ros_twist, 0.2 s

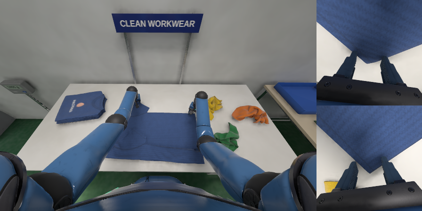R 609 -287 855, 2 -1 -100, 53 85 0, 56. L 747 201 847, 32 7 -95, -19 98 0, 56. Base. Head 0 52. Camera 106 0 1621, 62 0 -79, 0 -100 0

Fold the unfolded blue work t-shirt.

right_twist: {linear: {x: 0.029, y: -0.005, z: -0.024}, angular: {x: 0.04, y: 0.05, z: -0.70}}
right_gripper: {position: 0.056}
left_twist: {linear: {x: 0.004, y: 0.000, z: -0.030}, angular: {x: 0.00, y: 0.00, z: 0.00}}
left_gripper: {position: 0.056}
cmd_vel: {linear: {x: 0.000, y: 0.000}, angular: {z: 0.00}}
head: {pan: 0.00, tilt: 0.00}
